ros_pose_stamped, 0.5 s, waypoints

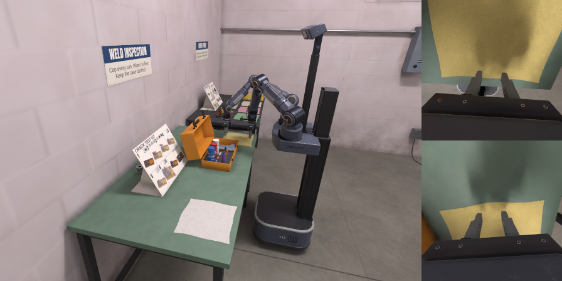R 562 -127 42, 0 0 -100, -1 -100 0, 39. L 351 -125 42, 0 0 -100, -2 -100 0, 39. Base. Camera 215 1754 804, 23 -89 -40, -97 -26 2
right_pose: {position: {x: 0.5621, y: -0.1275, z: 0.0417}, orientation: {x: 1.000, y: -0.006, z: -0.002, w: 0.000}}
right_gripper: {position: 0.0388}
left_pose: {position: {x: 0.3514, y: -0.1246, z: 0.0417}, orientation: {x: -1.000, y: 0.009, z: -0.001, w: 0.002}}
left_gripper: {position: 0.0387}
base: {forward: 0.0000, left: 0.0000, turn_left: 0.000}

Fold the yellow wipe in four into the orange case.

right_pose: {position: {x: 0.5622, y: -0.1256, z: 0.0158}, orientation: {x: 1.000, y: -0.005, z: -0.002, w: -0.001}}
left_pose: {position: {x: 0.3514, y: -0.1249, z: 0.0130}, orientation: {x: -1.000, y: 0.008, z: 0.000, w: 0.002}}
base: {forward: 0.0000, left: 0.0002, turn_left: 0.000}
